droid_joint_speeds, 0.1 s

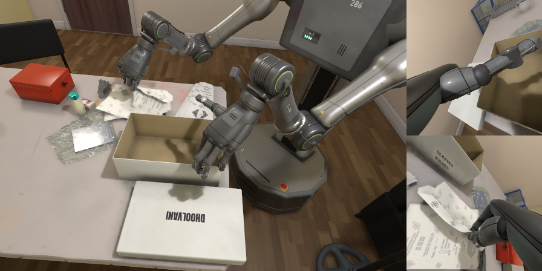R joints 32 31 101 27 -93 -23, 705 -408 802, 10 -36 -93, 87 48 -9, 0, tips 18 48 149, 20 63 150, 8 54 74, -12 51 66, -26 50 60. L joints 46 -8 103 -13 -110 9, 703 82 877, 0 0 -100, -100 0 0, 82, tips 146 -24 50, 25 -124 148, 5 -124 149, -15 -125 145, -32 -83 130. Torso joints 609. Camera 997 336 1367, -46 -49 -74, -78 62 7

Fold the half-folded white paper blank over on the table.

[0.22, -0.41, -0.22, -0.84, -0.36, -0.52, 1.00, 0.000, 0.000, 0.000, 0.000, 0.000, 0.000, 0.000, 0.000, 0.000, 0.000, 0.000, 0.000, 0.000, 0.000, 0.000, 0.00, 0.00, 0.00, -0.01, 0.00, 0.00, 0.28, 0.000, 0.000, 0.000, 0.000, 0.000, 0.000, 0.000, 0.000, 0.000, 0.000, 0.000, 0.000, 0.000, 0.000, 0.000, 0.000]
